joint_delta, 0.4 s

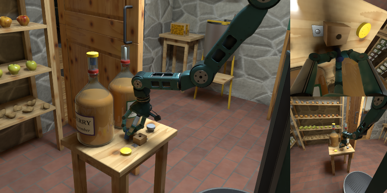R joints 11 23 60 -8 -89 -50, 535 -46 38, 39 31 -87, 67 56 50, 14, tips 0 -13 150, 13 8 150, -16 9 151. Torso joints 627. Base. Camera 298 989 656, 15 -91 -39, -98 -17 3

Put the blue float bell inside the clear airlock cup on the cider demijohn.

R471469664446391471515t500529480i463480468m539477464 B500500500
